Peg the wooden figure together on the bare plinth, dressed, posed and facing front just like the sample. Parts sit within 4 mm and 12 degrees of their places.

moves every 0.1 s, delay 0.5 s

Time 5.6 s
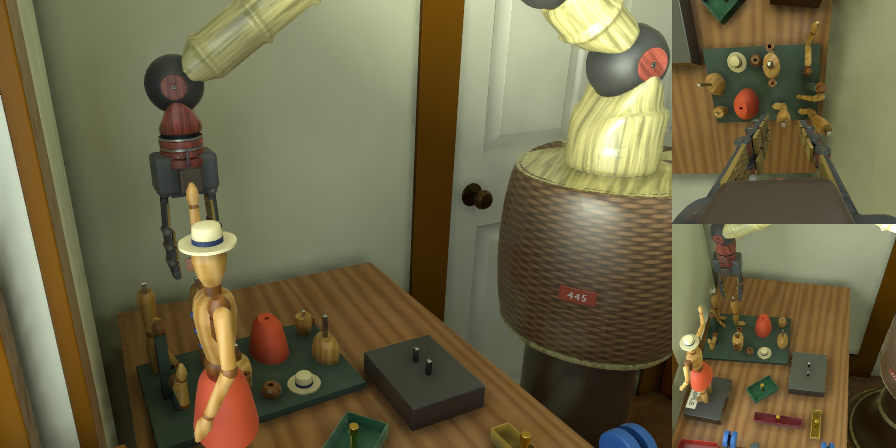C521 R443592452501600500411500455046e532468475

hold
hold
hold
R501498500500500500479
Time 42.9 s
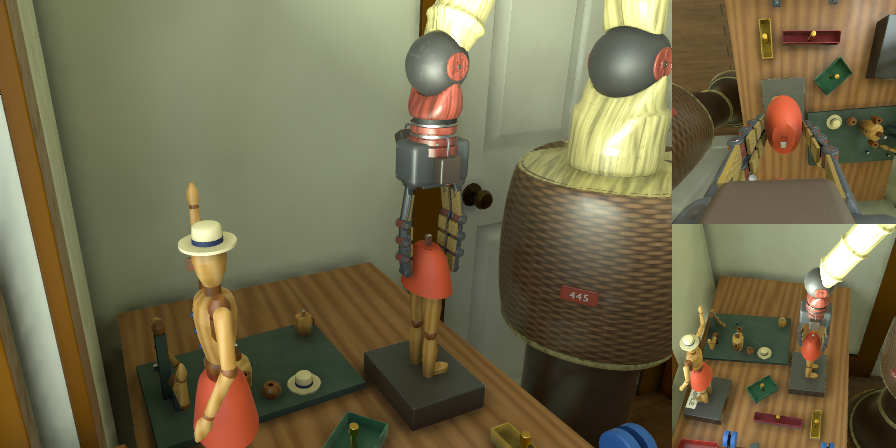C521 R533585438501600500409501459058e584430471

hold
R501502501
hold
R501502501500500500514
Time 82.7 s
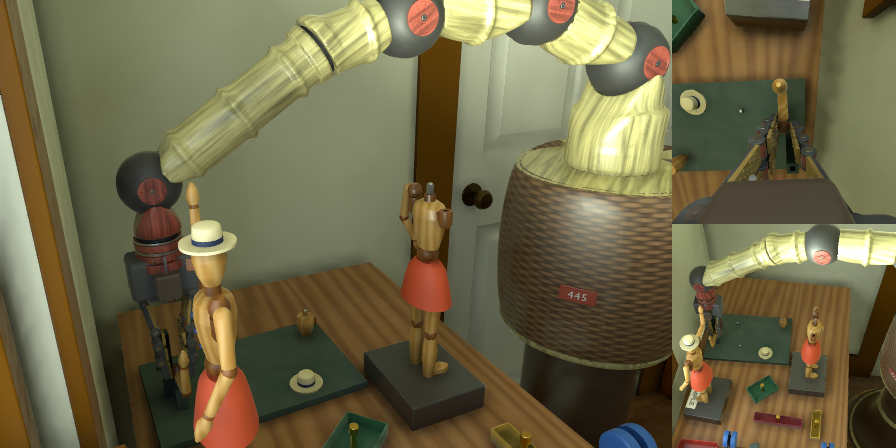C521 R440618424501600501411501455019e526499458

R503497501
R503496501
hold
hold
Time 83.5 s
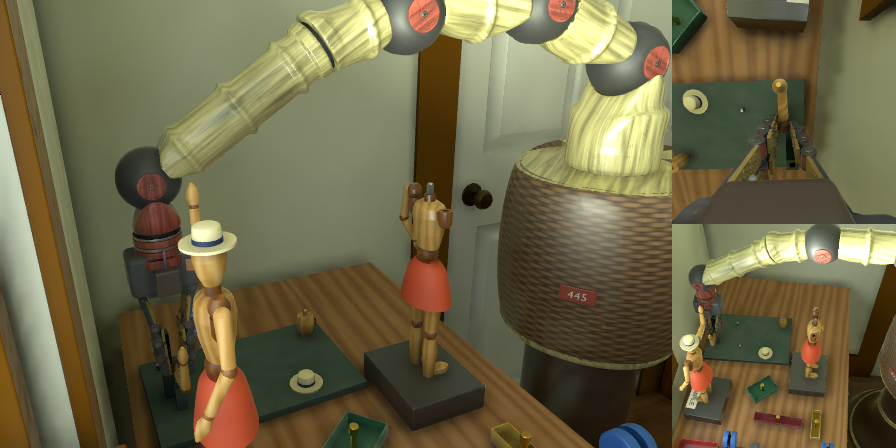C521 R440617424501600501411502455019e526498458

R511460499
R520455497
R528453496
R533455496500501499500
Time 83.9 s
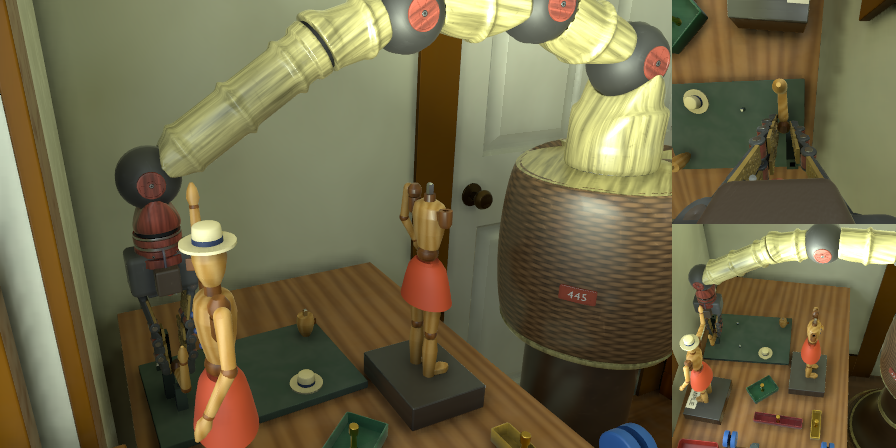C521 R440617424501600502411502455019e526498458

R537458496
R539460496
R541463497500501499500
R543464498
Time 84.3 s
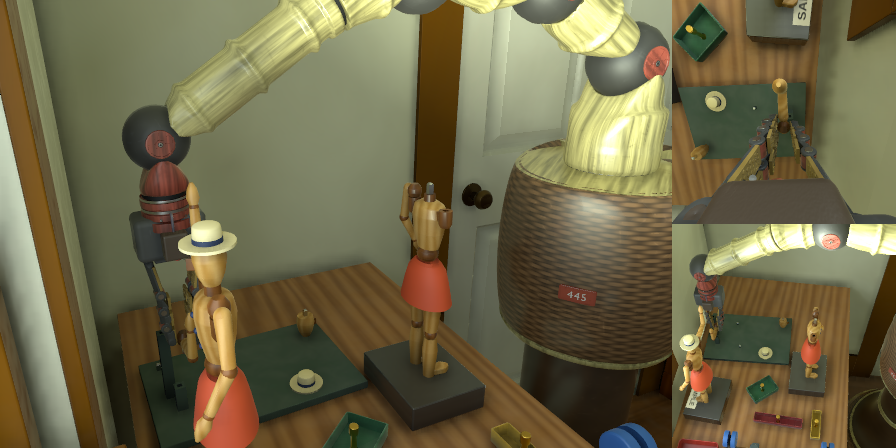C521 R445602423500600501411501455019e530484459

R545466499500501498500
R545466501
R545468501
R546469502
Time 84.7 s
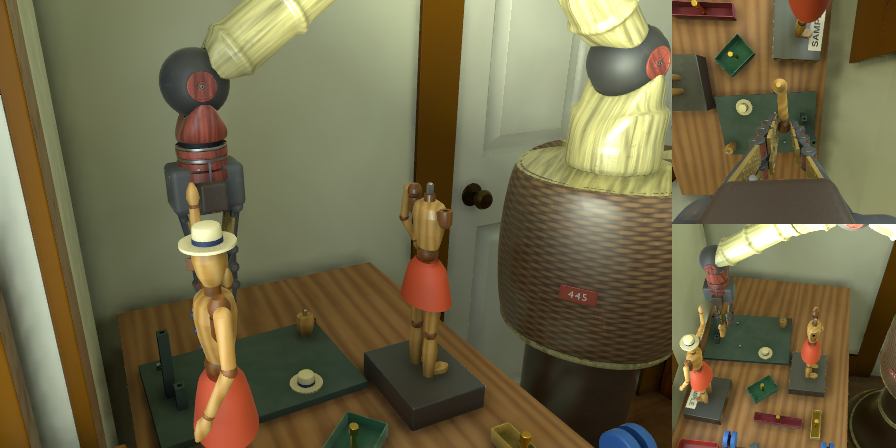C521 R460585421500600501410501456019e541464459

R548470503
R548470504499501499500
R548472505
R548473507500501498500
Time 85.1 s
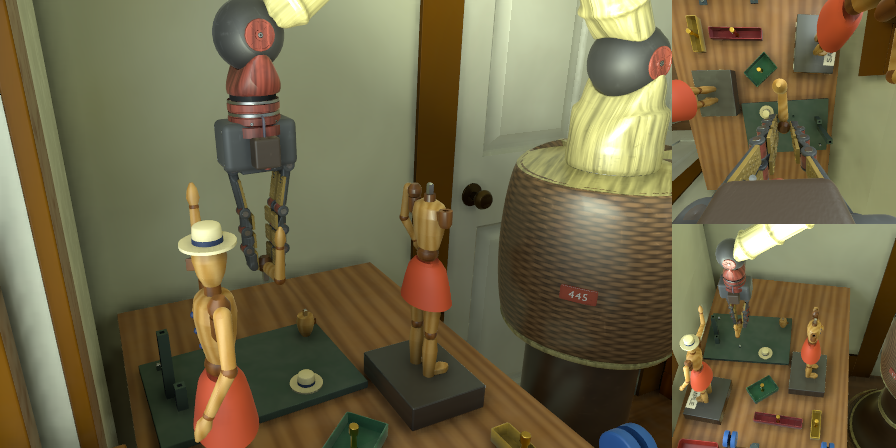C521 R478572420501600501410501457019e555448461

R549474508
R549475509
R549477510
R549479511500501499500
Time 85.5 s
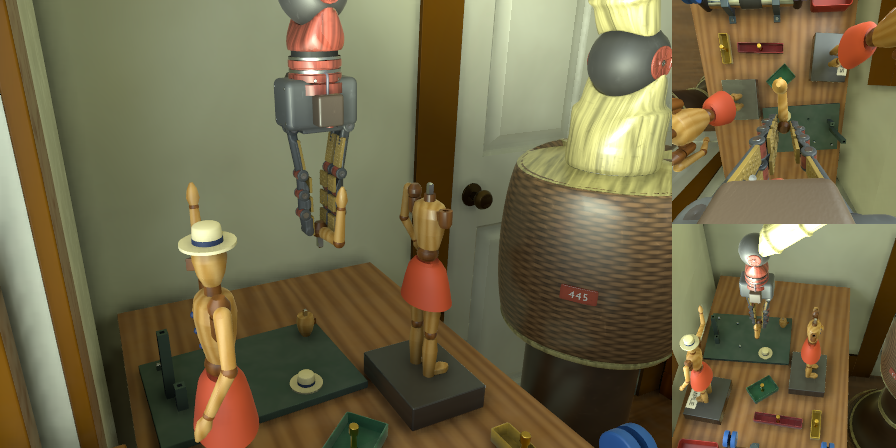C521 R497560421501600500409501458019e570434466

R545484512
R539489512
R529497510500500498500
R519502507
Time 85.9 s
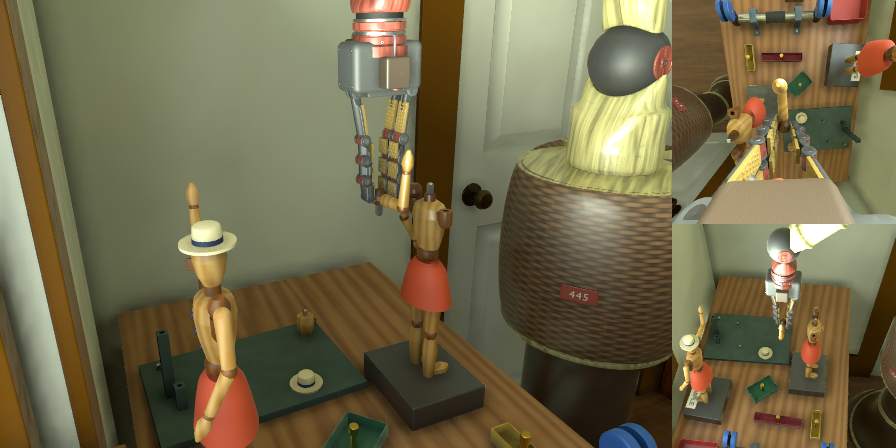C521 R516550424501600500409501458019e586424472

R509504504
hold
hold
R501498502
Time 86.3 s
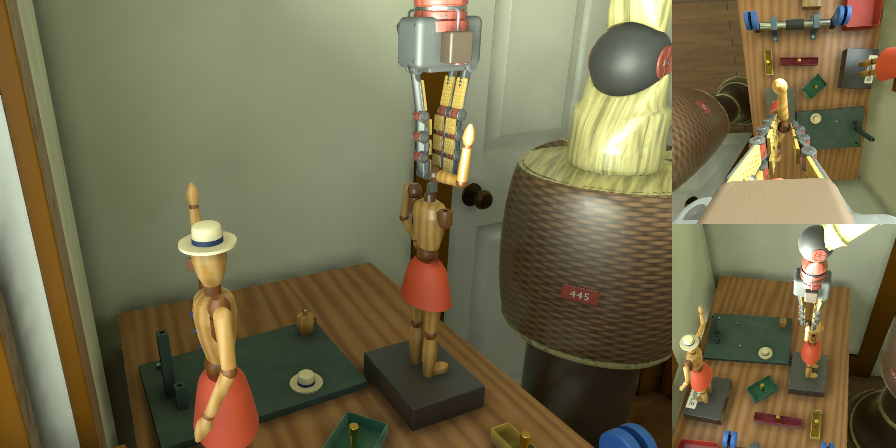C521 R534545428501600499409501459019e602418480

hold
hold
hold
R501499500
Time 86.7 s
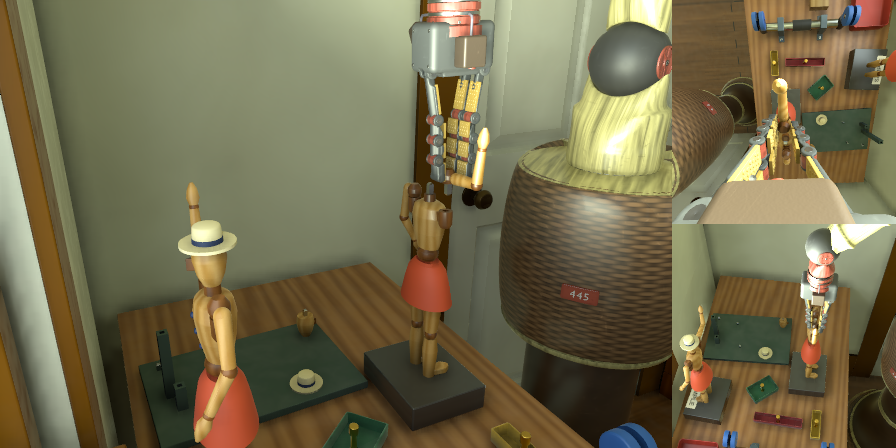C521 R537546429503600500409503459019e604417481

R500500500
R500500500
hold
hold
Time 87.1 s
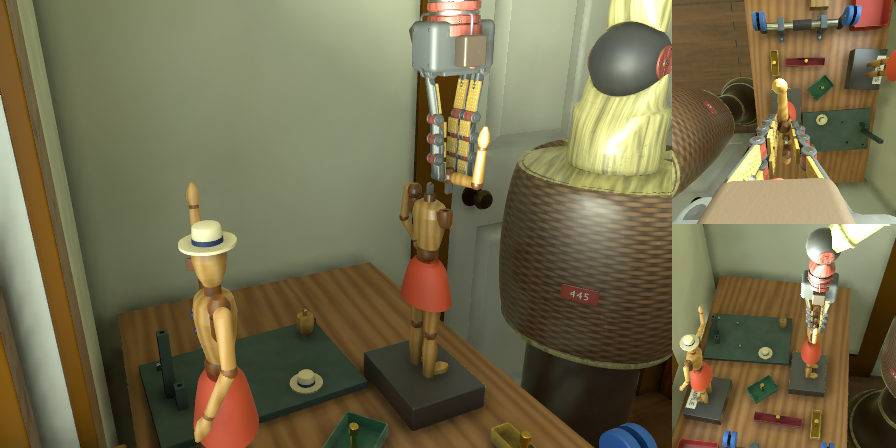C521 R537546430503600499409503459019e604417482

R500505501499500500500
R499511501499499500500
R500512501
R500509500
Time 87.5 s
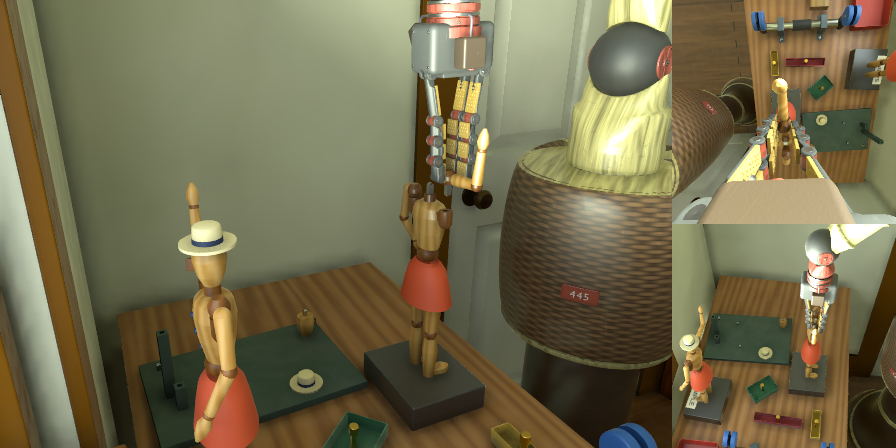C521 R537547429503600500409503459019e604417481

R501508501
R501508501
R501505501
hold
hold
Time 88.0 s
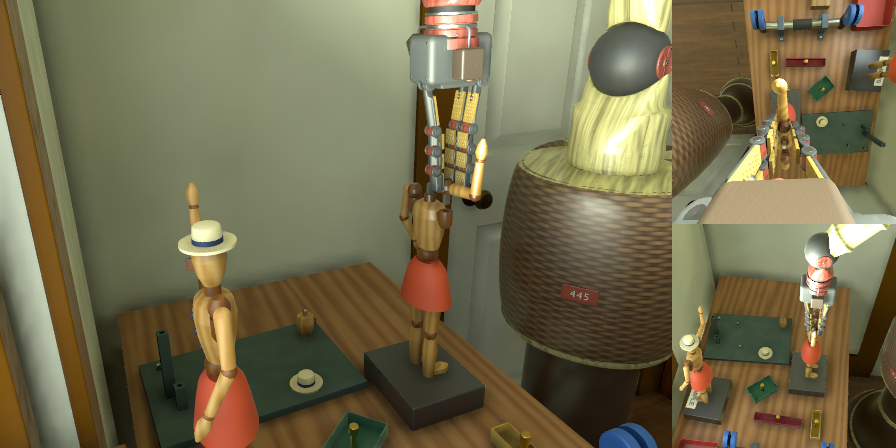C521 R537550429503600499409502458019e602418480

hold
hold
hold
R500498502
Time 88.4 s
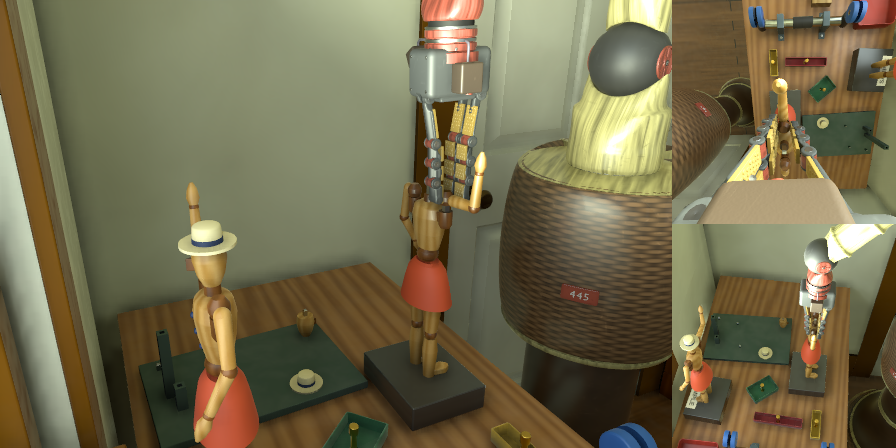C521 R537554429503600499409502458019e600419479

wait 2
R501498501
hold
R501499501
R501503501
R501507501
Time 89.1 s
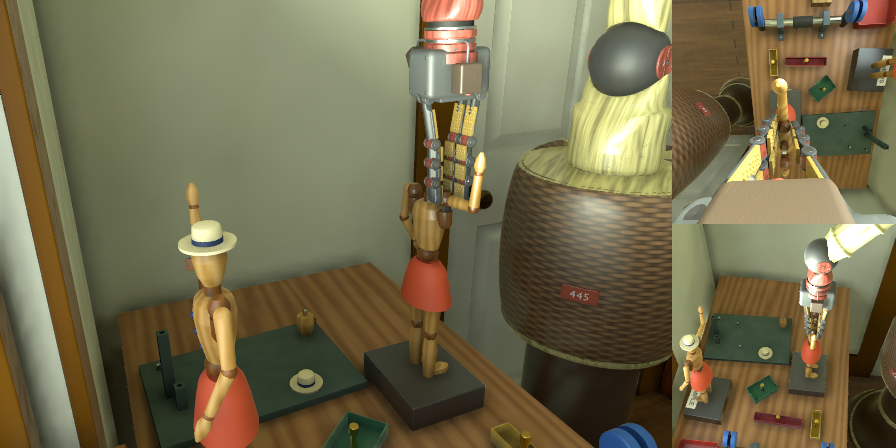C521 R537554429503600499409502458019e600419479

R501507501
R501504501
hold
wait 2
R500500501500500500514
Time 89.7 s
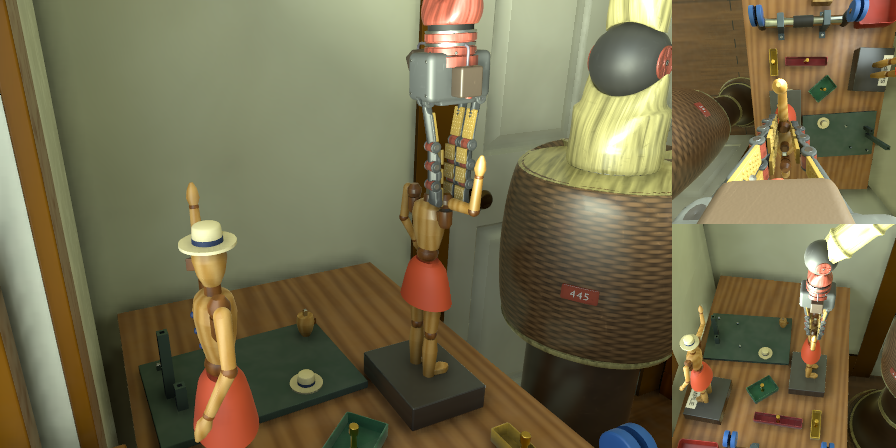C521 R537556429503600499409502458019e600419479

hold
hold
hold
hold
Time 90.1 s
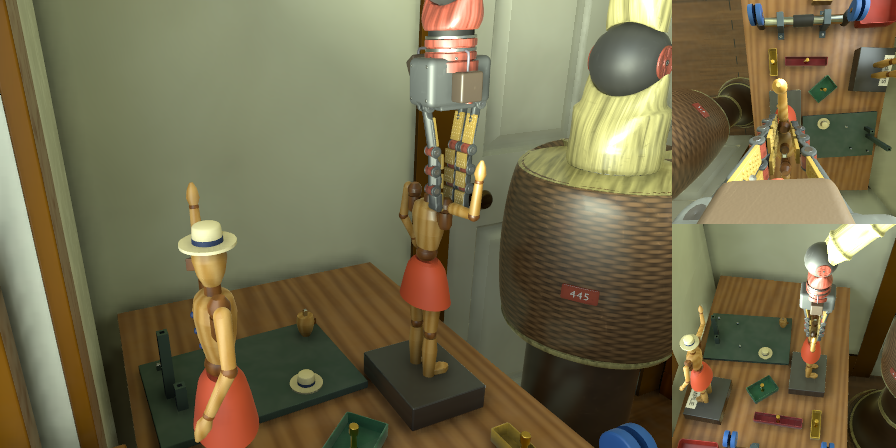C521 R537557429503600499409502458019e599420478

hold
hold
R501491501
R501480501500500500519
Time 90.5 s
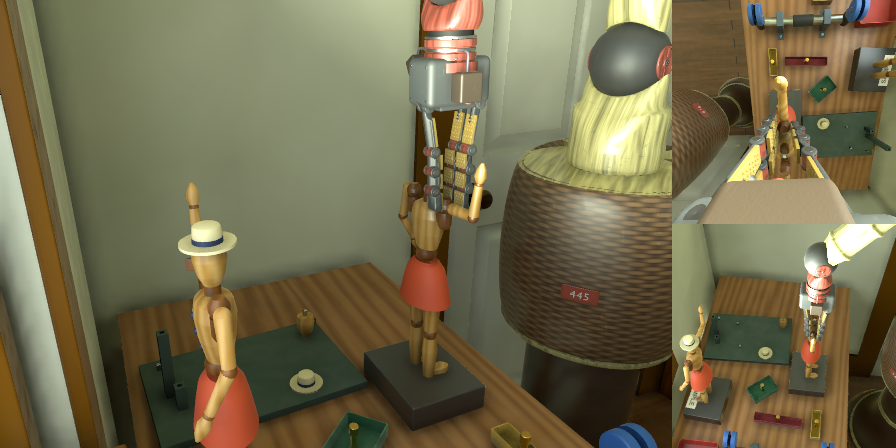C521 R537557429503600499409502458021e599420478

R493470504500503500500
R482466508500508500500
R470474513500513500500
R463490517500516500500
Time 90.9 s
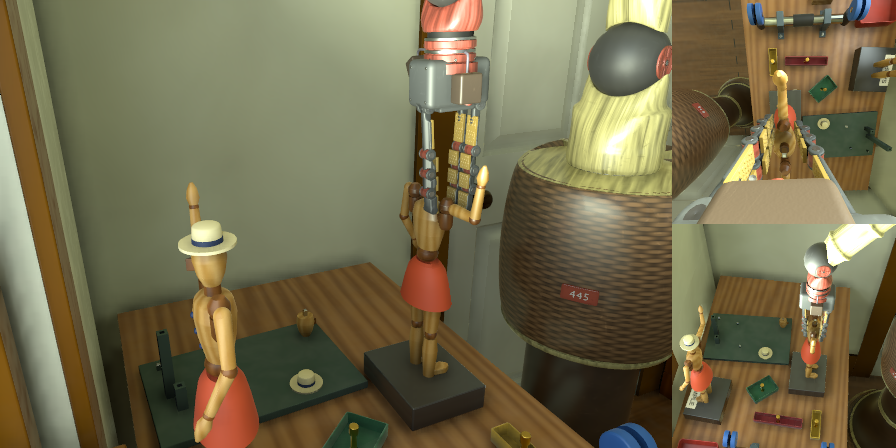C521 R537557429503600499409502458033e599420478

R460505520500518500500
R461513522501519501500
R465518524501519501500
R468520525501519501500
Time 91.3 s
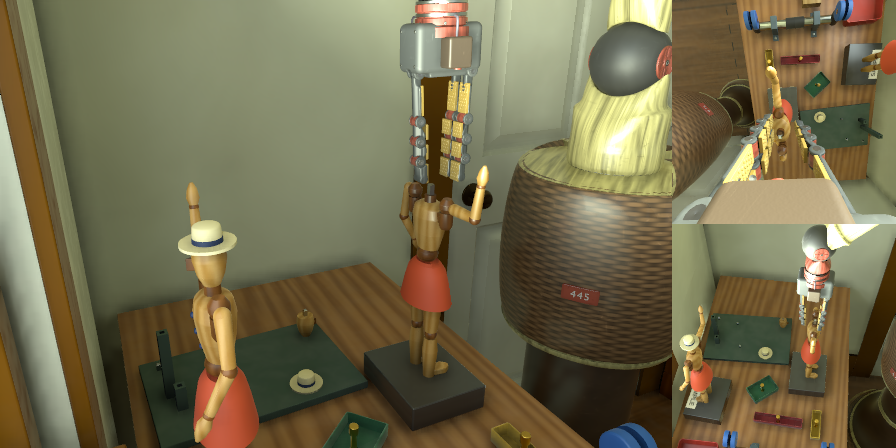C521 R532545431503600498406502465037e602417481

R471523525500519501500
R473526524501519501500
R474529524501519502500
R476530524501519501500
